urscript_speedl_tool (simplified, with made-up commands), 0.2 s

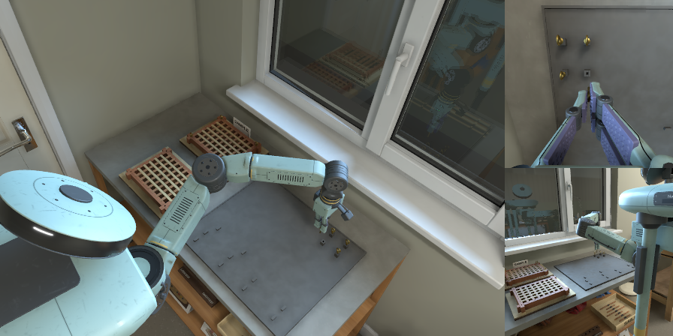R 272 1139 773, 0 100 0, -72 0 -69, 3. Base. Camera 1250, 3 75 66, 100 -4 0

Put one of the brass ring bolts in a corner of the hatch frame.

speedl(in_tool([-0.224, 0.048, -0.057, 0.00, 0.00, 0.00]), a=5)
rq_move(255)
set_base([0.000, 0.000, 0.00])
